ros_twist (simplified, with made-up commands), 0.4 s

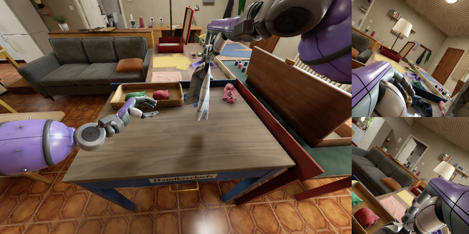R 571 -139 1133, 40 15 -90, 85 30 43, 0, tips 13 42 124, 22 48 125, 4 51 125, -12 47 122. L 539 47 965, 24 -91 -33, -96 -16 -25, 33, tips 15 -23 124, 21 -71 125, 4 -71 125, -12 -71 121. Base. Head -5 45. Camera 182 -7 1265, 70 -6 -71, -9 -100 0

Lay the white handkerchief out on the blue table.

right_twist: {linear: {x: 0.000, y: 0.000, z: 0.000}, angular: {x: 0.00, y: 0.00, z: 0.00}}
right_gripper: {position: 0.000}
right_thumb: {thumb_x: 0.000, thumb_y: 0.000, thumb_z: 0.000}
right_index: {index_x: 0.000, index_y: 0.000, index_z: 0.000}
right_middle: {middle_x: 0.000, middle_y: 0.000, middle_z: 0.000}
right_ring: {ring_x: 0.000, ring_y: 0.000, ring_z: 0.000}
left_twist: {linear: {x: -0.012, y: -0.050, z: 0.004}, angular: {x: -0.52, y: 0.23, z: 0.27}}
left_gripper: {position: 0.033}
left_thumb: {thumb_x: 0.000, thumb_y: 0.000, thumb_z: 0.000}
left_index: {index_x: 0.000, index_y: 0.000, index_z: 0.000}
left_middle: {middle_x: 0.000, middle_y: 0.000, middle_z: 0.000}
left_ring: {ring_x: 0.000, ring_y: 0.000, ring_z: 0.000}
cmd_vel: {linear: {x: 0.000, y: 0.000}, angular: {z: 0.000}}
head: {pan: 0.00, tilt: 0.00}
